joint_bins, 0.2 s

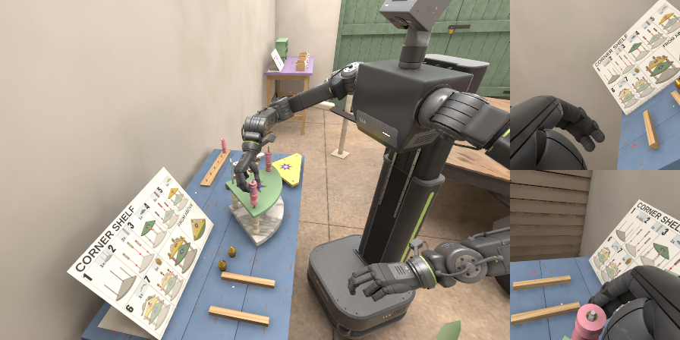R joints 59 30 -63 95 61 -57 46, 560 2 238, -17 44 -88, 94 34 -1, 19, tips 13 22 105, 20 54 106, 6 54 105, -8 35 48, -18 35 44. L joints -56 66 26 120 20 -5 42, 421 379 177, 49 -13 -86, -84 22 -50, 36, tips 13 -15 104, 20 -63 105, 5 -63 105, -9 -34 56, -18 -33 50. Torso joints 736. Base. Camera 728 619 729, -23 -80 -55, -95 30 -4

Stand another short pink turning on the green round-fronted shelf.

126 128 125 126 127 132 127 13 127 124 129 128 130 128 128 128 128 128 128 128 128 128 128 127 128 129 128 128 128 128 113 128 128 128 128 128 128 128 128 128 128 128 128 128 128 128 127 128 128 128
